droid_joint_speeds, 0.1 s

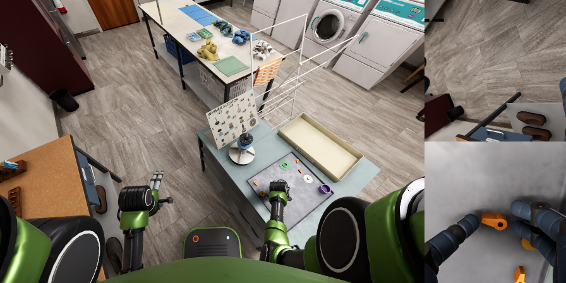R joints 25 -11 79 -29 -36 -133, 361 -382 34, -1 3 -100, -60 80 3, 31, tips 0 -25 146, 12 23 147, -12 24 147. L joints 2 -36 144 0 -108 -2, 316 225 328, 64 -1 -77, -77 1 -64, 126, tips 0 75 145, 12 -74 147, -12 -74 147. Torso joints 838. Base. Camera 100 -2 1050, 54 -2 -84, -3 -100 0

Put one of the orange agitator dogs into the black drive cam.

[0.00, 0.02, -0.06, -0.03, 0.04, 0.04, 0.76, 0.000, 0.000, 0.000, 0.000, 0.000, 0.000, 0.000, 0.000, 0.000, 0.00, -0.01, 0.00, 0.00, 0.00, 0.00, 0.00, 0.000, 0.000, 0.000, 0.000, 0.000, 0.000, 0.000, 0.000, 0.000, 0.000, 0.000, 0.000, 0.00]
